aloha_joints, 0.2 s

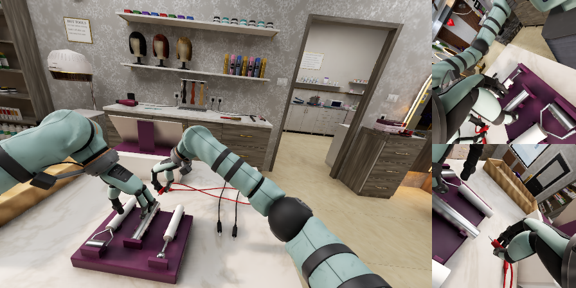R joints 92 36 -39 65 107 -93 12, 677 -60 950, 0 0 -100, 54 84 0, 7, tips 14 28 104, 20 49 105, 5 48 105. L joints 101 40 -53 72 147 -104 -24, 564 14 983, 6 -3 -100, 38 93 -1, 39, tips 13 -14 104, 20 -65 105, 5 -65 105. Torso joints 136. Base. Camera 236 -34 1280, 86 -37 -36, -36 -93 10
[1.768, 0.698, -0.929, 1.254, 2.573, -1.807, -0.424, 0.48, 0.013, -0.014, 0.104, 0.020, -0.065, 0.105, 0.005, -0.065, 0.105, 1.611, 0.633, -0.686, 1.132, 1.859, -1.617, 0.208, 0.09, 0.014, 0.028, 0.104, 0.020, 0.049, 0.105, 0.005, 0.048, 0.105, 0.136, 0.000, 0.000, 0.000]

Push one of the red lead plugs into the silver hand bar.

[1.810, 0.594, -0.959, 1.087, 2.599, -1.862, -0.444, 0.48, 0.013, -0.013, 0.105, 0.020, -0.064, 0.106, 0.005, -0.065, 0.105, 1.619, 0.617, -0.670, 1.093, 1.909, -1.649, 0.124, 0.00, 0.016, 0.046, 0.097, 0.018, 0.039, 0.102, 0.005, 0.040, 0.101, 0.136, 0.000, 0.000, 0.000]
